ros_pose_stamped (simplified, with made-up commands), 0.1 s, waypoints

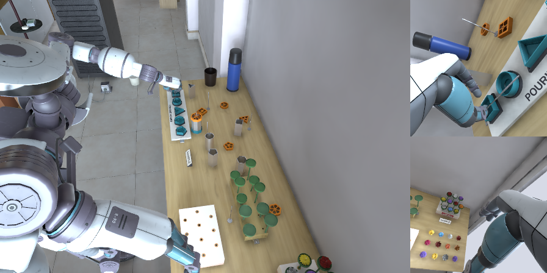R 406 -499 1447, 0 0 -100, 96 -27 0, 119, tips 21 -14 152, 30 130 154, 6 130 155. L 489 689 921, 8 55 -83, -100 8 -5, 11, tips 22 -36 153, 24 -80 155, 9 -55 93. Base. Camera 473 -688 1931, 10 68 -72, 99 -15 0
right_pose: {position: {x: 0.4064, y: -0.4995, z: 1.4466}, orientation: {x: -0.796, y: -0.605, z: 0.002, w: 0.000}}
right_gripper: {position: 0.1190}
right_thumb: {thumb_x: 0.0213, thumb_y: -0.0136, thumb_z: 0.1519}
right_index: {index_x: 0.0299, index_y: 0.1296, index_z: 0.1536}
right_middle: {middle_x: 0.0058, middle_y: 0.1303, middle_z: 0.1545}
left_pose: {position: {x: 0.4891, y: 0.6891, z: 0.9214}, orientation: {x: -0.654, y: 0.699, z: 0.180, w: 0.228}}
left_gripper: {position: 0.0109}
left_thumb: {thumb_x: 0.0216, thumb_y: -0.0360, thumb_z: 0.1528}
left_index: {index_x: 0.0235, index_y: -0.0800, index_z: 0.1548}
left_middle: {middle_x: 0.0087, middle_y: -0.0546, middle_z: 0.0931}
base: {forward: 0.0000, left: 0.0000, turn_left: 0.000}

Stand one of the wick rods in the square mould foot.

right_pose: {position: {x: 0.4063, y: -0.4994, z: 1.4470}, orientation: {x: -0.796, y: -0.605, z: 0.002, w: 0.000}}
right_thumb: {thumb_x: 0.0212, thumb_y: -0.0135, thumb_z: 0.1519}
right_index: {index_x: 0.0300, index_y: 0.1295, index_z: 0.1536}
left_pose: {position: {x: 0.4879, y: 0.6809, z: 0.9126}, orientation: {x: -0.622, y: 0.703, z: 0.222, w: 0.264}}
left_gripper: {position: 0.0100}
left_thumb: {thumb_x: 0.0216, thumb_y: -0.0370, thumb_z: 0.1528}
left_index: {index_x: 0.0237, index_y: -0.0799, index_z: 0.1551}
left_middle: {middle_x: 0.0087, middle_y: -0.0546, middle_z: 0.0932}
base: {forward: 0.0002, left: -0.0003, turn_left: 0.000}
